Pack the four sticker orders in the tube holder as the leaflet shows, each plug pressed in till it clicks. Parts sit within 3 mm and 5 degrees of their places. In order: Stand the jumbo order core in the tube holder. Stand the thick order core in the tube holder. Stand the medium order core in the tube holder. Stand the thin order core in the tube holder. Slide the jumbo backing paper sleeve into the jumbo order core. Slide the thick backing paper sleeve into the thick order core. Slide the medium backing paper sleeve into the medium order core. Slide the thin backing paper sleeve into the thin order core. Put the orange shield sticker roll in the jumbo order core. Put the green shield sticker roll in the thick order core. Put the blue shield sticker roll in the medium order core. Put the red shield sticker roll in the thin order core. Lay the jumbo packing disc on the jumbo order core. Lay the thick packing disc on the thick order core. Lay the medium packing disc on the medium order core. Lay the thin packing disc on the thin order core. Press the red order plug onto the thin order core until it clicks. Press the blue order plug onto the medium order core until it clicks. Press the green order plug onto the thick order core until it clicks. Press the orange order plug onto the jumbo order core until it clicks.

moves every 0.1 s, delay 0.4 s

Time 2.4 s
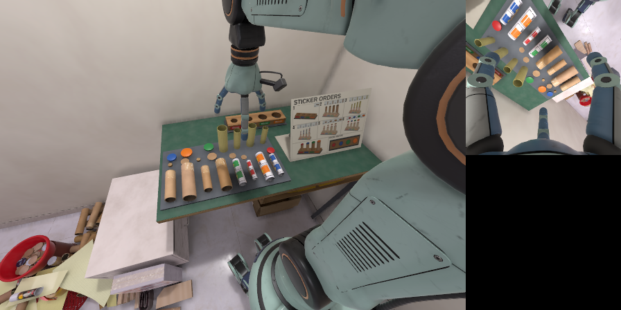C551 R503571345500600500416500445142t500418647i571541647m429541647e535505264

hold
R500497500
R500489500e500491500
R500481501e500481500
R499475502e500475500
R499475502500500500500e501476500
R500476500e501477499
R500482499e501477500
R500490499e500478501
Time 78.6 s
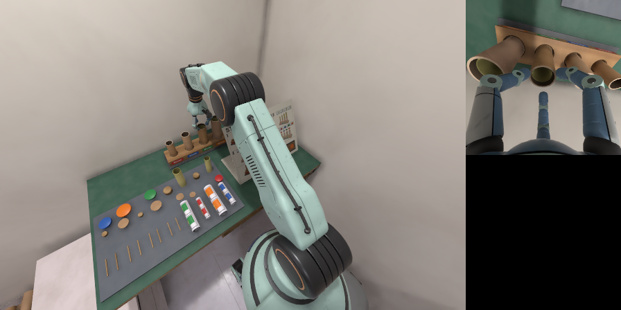C551 R455630410496600508403498477047t500468646i527515646m473516646e498547331

R483504441499490499500
R483506441499489500500
R482507442499489500500
R482508442498490499500
R483509445498491499500
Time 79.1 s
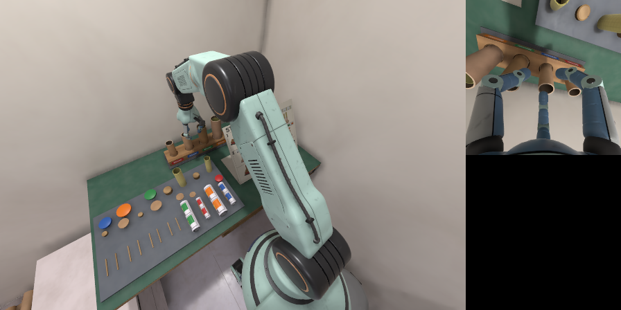C551 R446627384496600507407499464047t500468647i527516647m473516647e498530314

R486510452499493500500
R490510465499496500500
R493508478
R496505490
hold
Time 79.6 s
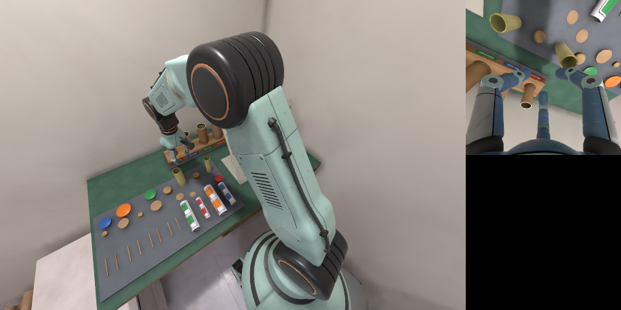C551 R437631353496600505415499447047t500468647i527516647m473516647e496523301

hold
hold
hold
hold
hold
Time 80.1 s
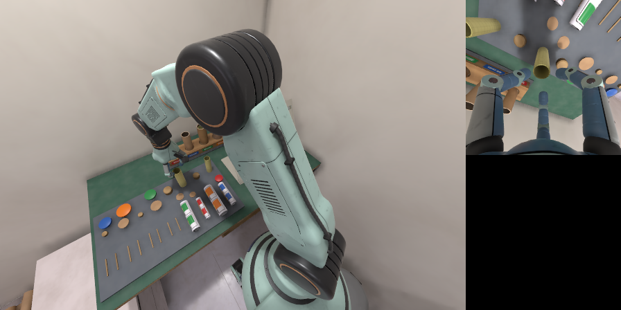C551 R434634344496600504416499445047t500468647i527516647m473516647e495523299

R501510501
R502520502
R501523502
R500519501
R500510501
R500503500
hold
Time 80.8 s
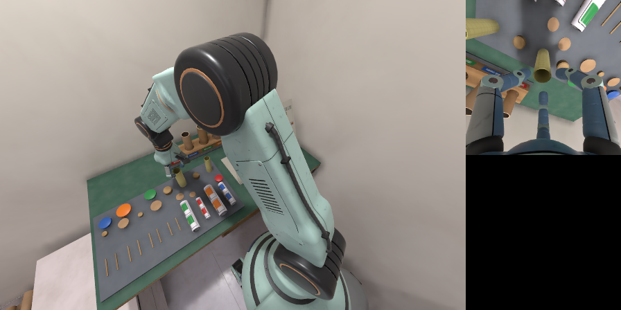C551 R435640345496600504416498445047t500468647i527516647m473516647e493525301

hold
Rt500505500i496497500m504498500
hold
Rt500505500i495497500m504497500
Rt500505500i495498500m504497500
Rt500504500i496498500m504497500
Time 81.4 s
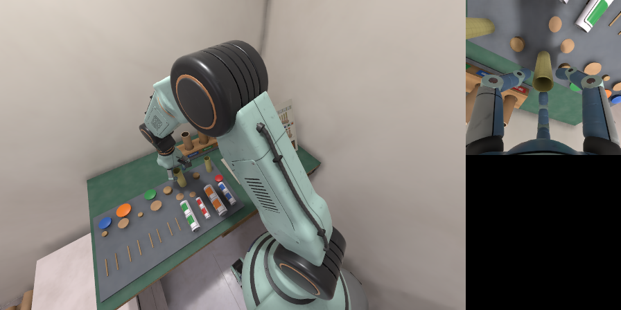C551 R435644345496600504416498445047t500468647i527516647m473516647e492526302

Rt500507498i491495497m509495497
Rt500515493i481489490m518490490
Rt500519491i477487486m523487487
R500498500t500515493i481489489m519490490
R500486500t500513494i482490490m517490491
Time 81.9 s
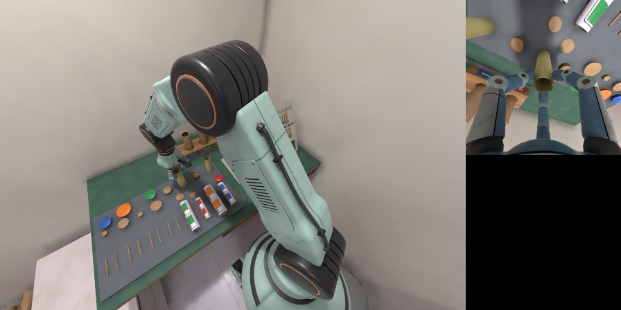C551 R435644345495600504416498445033t500476647i521512647m478512647e492526302

R500471501i482490491
R501456505500503500500
R501448512500506500500
R501447525500508500500
R500452537499509500500
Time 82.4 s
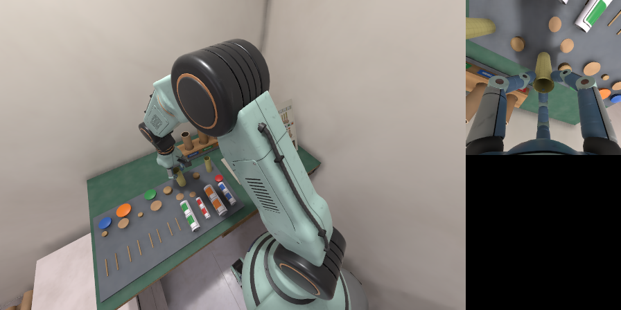C551 R435639345496600504416498445029t500478646i519511646m480511645e494524300

R500461548499510500500
R500471555500511500500
R500480560500511500500
R500488562500511500500
R500496560501509499500
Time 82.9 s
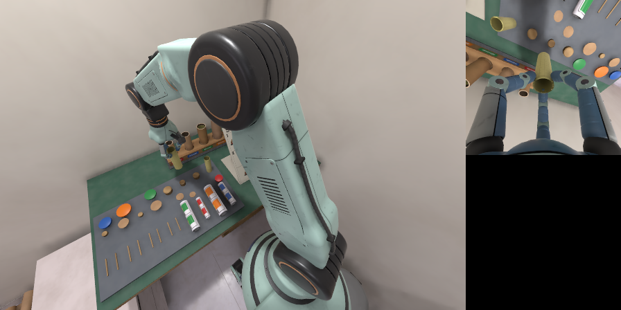C551 R435613358495600504410498457029t500478646i519511646m480511645e499522302

R500501554501507500500
R500506540501504500500
R500508526501502500500
R500506513
hold
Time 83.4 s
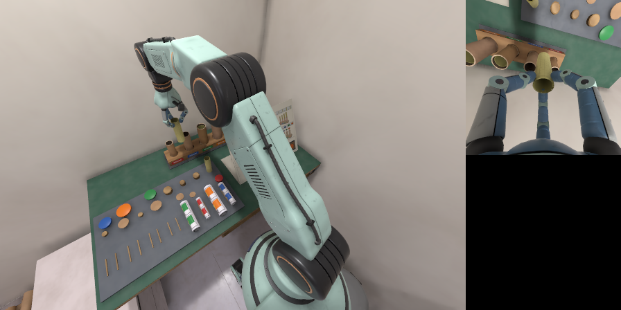C551 R435605387497600505404498473029t500478646i519511646m480511645e493536317

hold
hold
hold
hold
hold
